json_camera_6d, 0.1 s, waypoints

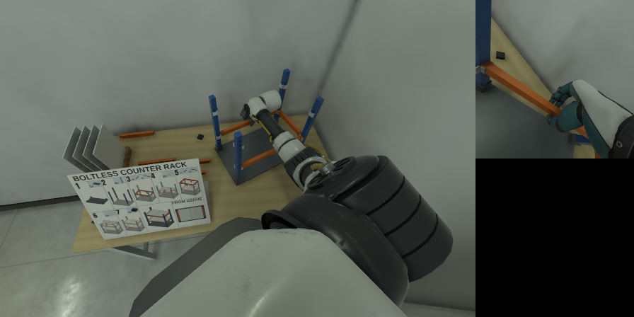R 56 -178 923, 1 53 85, -49 -74 47, 19, tips 15 30 125, 24 64 125, 6 64 126, -10 41 59, -21 38 54. Base. Head -38 57. Camera 809, 0 -54 -84
{"arm": {"position": [0.056, -0.178, 0.923], "rotation": [-0.873, 0.417, -0.253, -0.488, -0.736, 0.469], "gripper": 0.019, "thumb": [0.015, 0.030, 0.125], "index": [0.024, 0.064, 0.125], "middle": [0.006, 0.064, 0.126], "ring": [-0.010, 0.041, 0.059], "little": [-0.021, 0.038, 0.054]}, "base": [0.000, 0.000, 0.000], "head": [-0.671, 0.999]}

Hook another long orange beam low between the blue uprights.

{"arm": {"position": [0.056, -0.179, 0.923], "rotation": [-0.873, 0.425, -0.241, -0.488, -0.739, 0.464], "gripper": 0.030, "thumb": [0.015, 0.024, 0.125], "index": [0.024, 0.069, 0.125], "middle": [0.006, 0.069, 0.126], "ring": [-0.010, 0.041, 0.063], "little": [-0.021, 0.038, 0.057]}, "base": [0.000, 0.000, 0.000], "head": [-0.672, 0.996]}
